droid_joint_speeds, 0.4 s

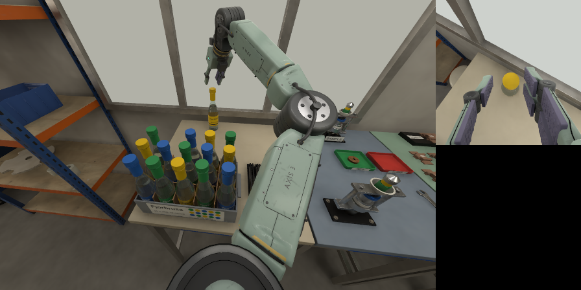R joints 31 113 -74 63 -79 79 7, 922 105 285, 49 29 -82, 51 -86 -1, 46. Torso joints 610. Base. Head 6 42. Camera 239 9 506, 74 8 -67, 11 -99 0

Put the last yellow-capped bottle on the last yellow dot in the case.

[-0.14, 0.01, -0.07, -0.20, -0.05, 0.00, 0.03, 0.62, 0.000, 0.000, 0.000, 0.000, 0.00, 0.00]
